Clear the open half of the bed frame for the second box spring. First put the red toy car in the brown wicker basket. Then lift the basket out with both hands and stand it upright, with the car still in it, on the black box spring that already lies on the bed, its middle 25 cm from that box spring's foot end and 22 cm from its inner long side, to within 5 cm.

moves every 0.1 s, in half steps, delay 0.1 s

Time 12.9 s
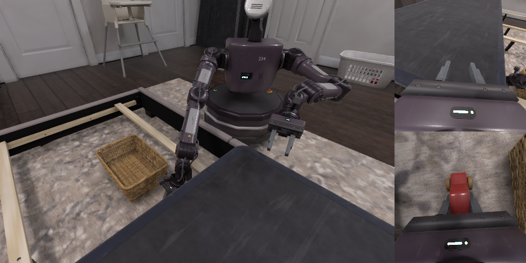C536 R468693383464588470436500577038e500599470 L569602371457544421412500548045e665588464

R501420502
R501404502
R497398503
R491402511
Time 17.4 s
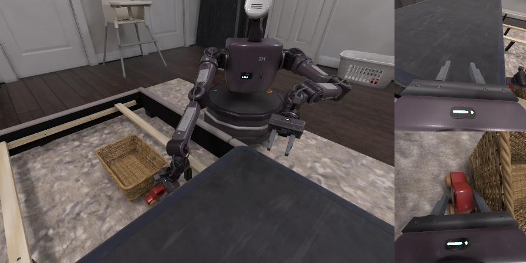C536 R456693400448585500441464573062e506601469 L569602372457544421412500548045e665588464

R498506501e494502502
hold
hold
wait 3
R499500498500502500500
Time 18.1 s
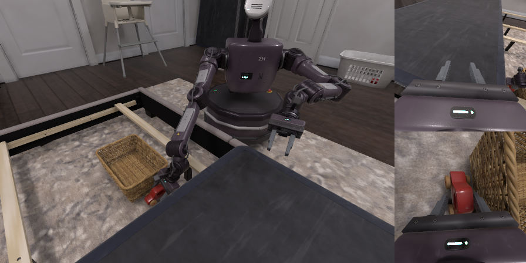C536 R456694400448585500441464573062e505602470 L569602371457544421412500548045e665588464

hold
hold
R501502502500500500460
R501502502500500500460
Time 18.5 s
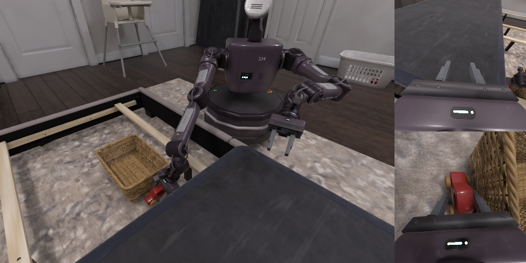C536 R456694400448585500442464573062e506601469 L569602371457544421412500548045e665588464

R500500500500500500460
hold
R500500500500500500460
R499504503501500502490
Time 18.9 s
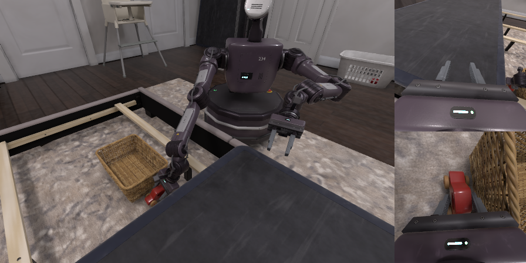C536 R456693400448586500442465573038e506601469 L569602372457544421412500548045e665588464

R497504505501500502490
R500486500500500500490e480496504
R505458496500500500490e457490511
R509426489e447480512
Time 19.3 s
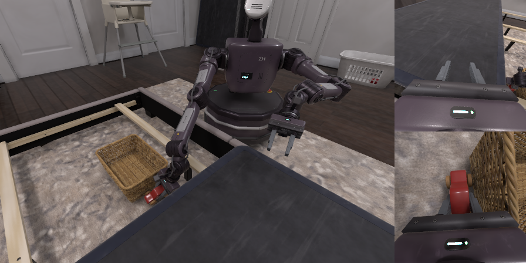C536 R456691400448586500442464573038e501601471 L569602371457544421412500548045e665588464

R510404486
R510394486
R510394486
R503412495
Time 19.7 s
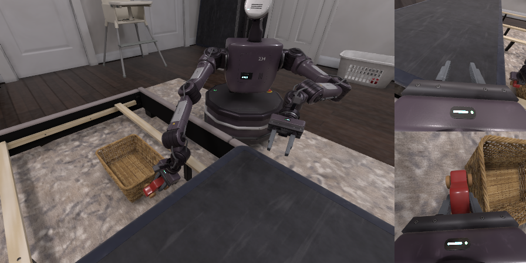C536 R459670397448585500442464573038e494593471 L569602371457544421412500548045e665588464

R494440506497500499500
R488458514
R488462516499498498500e473498515
R491470511497498497500e479526521
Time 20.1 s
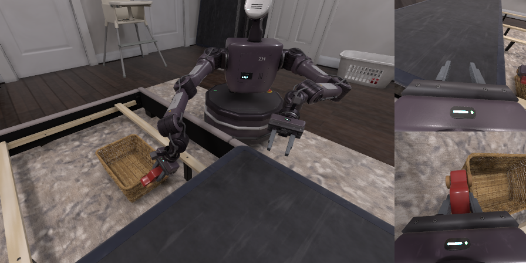C536 R457657398449586499441466573038e487591474 L569602371457544421412500548045e665588464

R488486514497498497500e486556529
R479496521497500499500e491556530
R474498525e491542526
R479498521497500499500e496536522
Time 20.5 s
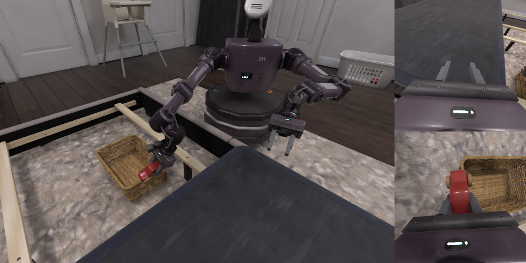C536 R453654403450587496440469573038e484602481 L569602371457544421412500548045e665588464

R481500519497500497500e496532520
R481500519e497528518
R479500521497500499500e498526520
R466502538494498495500e492540536
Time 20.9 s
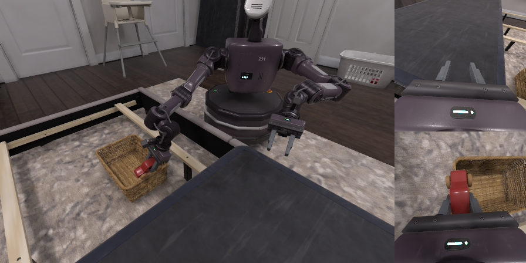C536 R448654407452588495439471574038e483610486 L569602371457544421412500548045e665588464

R443504560492498494500e488552556
R428504573491498492500e484552564
R427504575489498493500e486540563
R429504574489498493500e487534560
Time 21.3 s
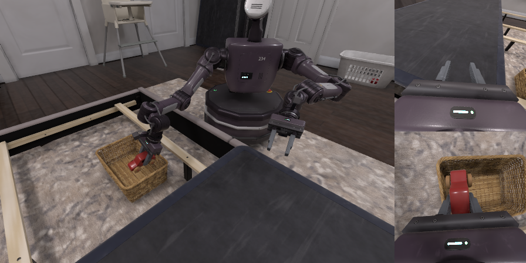C536 R436655420457590488436479574038e480621501 L569602372457544421412500548045e665588464

R428504573491498492500e494528554
R428504573491498492500e498522547
R430504572491498492500e499520538
R435504566491498492500e504516526
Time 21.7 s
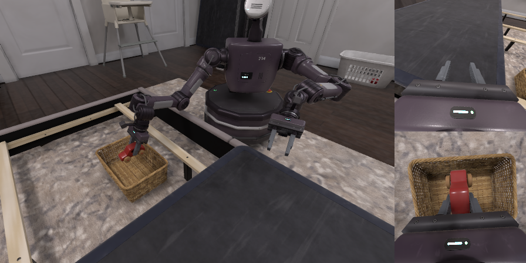C536 R420655436463591481434489574038e479627513 L569602372457544421412500548045e665588464

R443504560492498494500e507514517
R450502553492498496500e509510508
R456502547494498495500e506506500
R464504538496498495500e503500495
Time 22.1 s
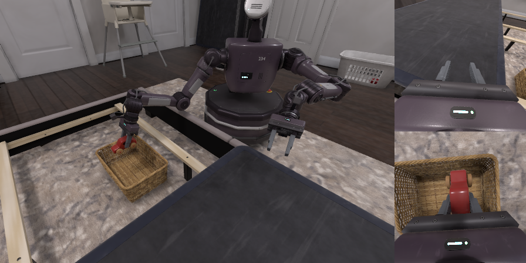C536 R406656450469591474432498573038e480629516 L569602372457544421412500548045e665588464

R470502530497500497500e500500494
R483500518497500499500e501500496
R494500506
hold
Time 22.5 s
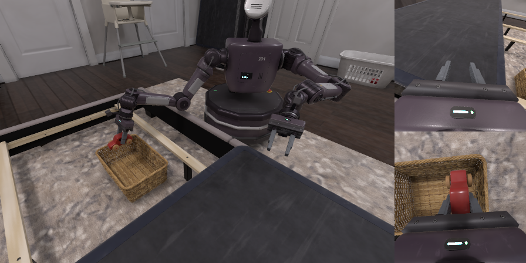C536 R402657455471591472432500573038e481629516 L569602371457544421412500548045e665588464

hold
hold
R500498500e487492504
Re468480518
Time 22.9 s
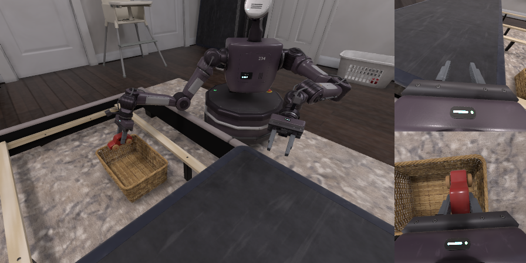C536 R402657455470591472432500573038e479629517 L569602371457544421412500548045e665588464

Re457472530
Re455468537
Re454464541
Re455458543
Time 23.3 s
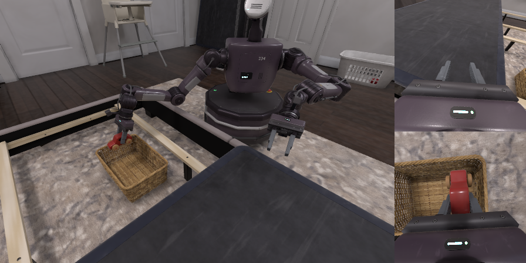C536 R402657455470591472432500573038e470622526 L569602372457544421412500548045e665588464

Re455452543
Re457446543
Re460440540
Re463436535
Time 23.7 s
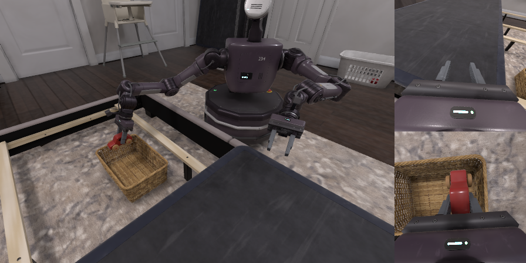C536 R402657455470591472432500573038e461611535 L569602371457544421412500548045e665588464

Re465432530
Re475442520
R501498502
hold
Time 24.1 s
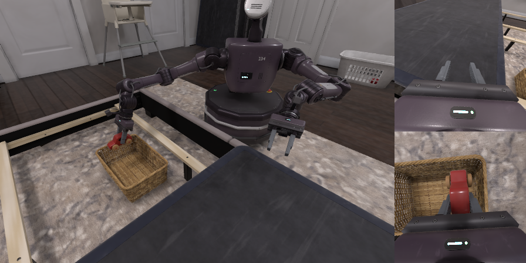C536 R402656455470591472432500573038e456600540 L569602371457544421412500548045e665588464

hold
hold
R500520500
R502544499
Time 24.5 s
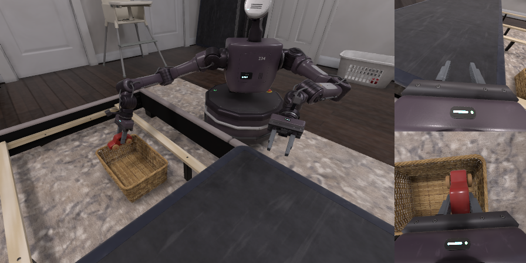C536 R402660455471592472432500573038e456601540 L569602372457544421412500548045e665588464

R502564499
R500572500
R500572500
R500566500
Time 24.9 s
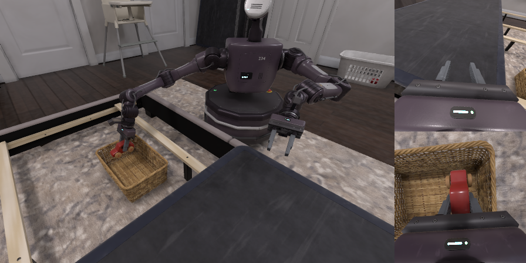C536 R402674455471592472432500573038e458605540 L569602371457544421412500548045e665588464

R502558499
R502550499
R500542500
R501536502
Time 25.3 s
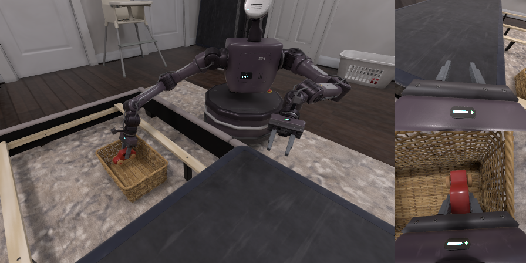C536 R402686455471592472432500573038e460609538 L569602372457544421412500548045e665588464

R500526500
R499520498
R502512499
hold
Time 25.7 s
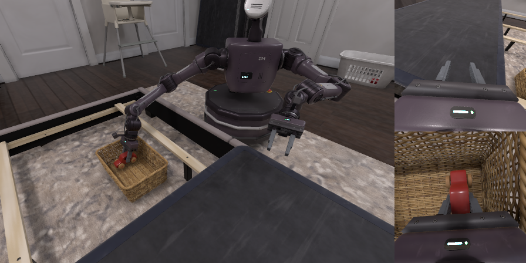C536 R403690455471591472432500573038e461611537 L569602371457544421412500548045e665588464

hold
hold
R498500501500500500524
hold
hold
